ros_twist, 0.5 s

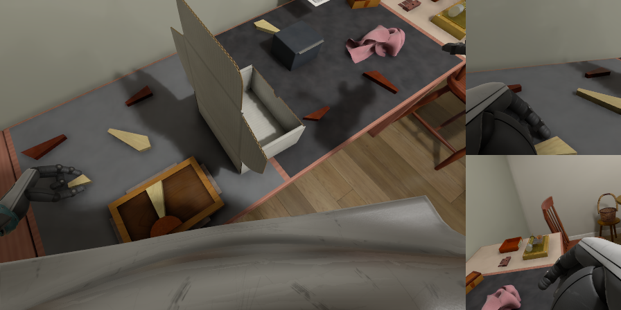R 439 -520 222, 81 14 -57, 17 -98 0, 24, tips 15 20 124, 15 74 126, 7 44 75. L 351 342 13, 24 -66 -71, -94 -33 -1, 16, tips 16 -25 124, 16 -68 126, 6 -44 74. Base. Head -9 66. Camera 128 -9 537, 41 -6 -91, -15 -99 0

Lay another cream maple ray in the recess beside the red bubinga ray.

right_twist: {linear: {x: 0.000, y: 0.000, z: 0.000}, angular: {x: 0.00, y: 0.00, z: 0.00}}
right_gripper: {position: 0.024}
right_thumb: {thumb_x: 0.000, thumb_y: 0.000, thumb_z: 0.000}
right_index: {index_x: 0.000, index_y: 0.000, index_z: 0.000}
right_middle: {middle_x: 0.000, middle_y: 0.000, middle_z: 0.000}
left_twist: {linear: {x: 0.000, y: 0.000, z: 0.000}, angular: {x: 0.00, y: 0.00, z: 0.00}}
left_gripper: {position: 0.000}
left_thumb: {thumb_x: -0.001, thumb_y: -0.017, thumb_z: 0.000}
left_index: {index_x: 0.001, index_y: 0.024, index_z: -0.001}
left_middle: {middle_x: 0.000, middle_y: 0.000, middle_z: 0.000}
cmd_vel: {linear: {x: 0.001, y: 0.000}, angular: {z: 0.000}}
head: {pan: 0.00, tilt: 0.00}
